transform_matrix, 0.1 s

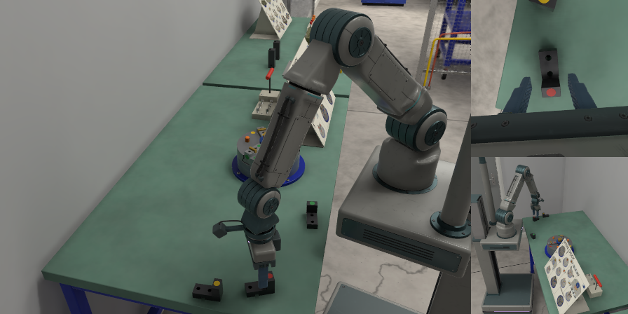R 278 423 903, 0 0 -100, 64 -77 0, 52. Base. Camera -47 1029 1679, 44 -71 -55, -86 -51 -4
matrix: 0.766 0.642 -0.004 0.278 0.642 -0.767 0.001 0.423 -0.002 -0.003 -1.000 0.903; gripper: 0.052
base: 0.000 0.000 0.000

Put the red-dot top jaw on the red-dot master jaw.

matrix: 0.766 0.642 -0.004 0.278 0.642 -0.766 0.003 0.422 -0.001 -0.004 -1.000 0.900
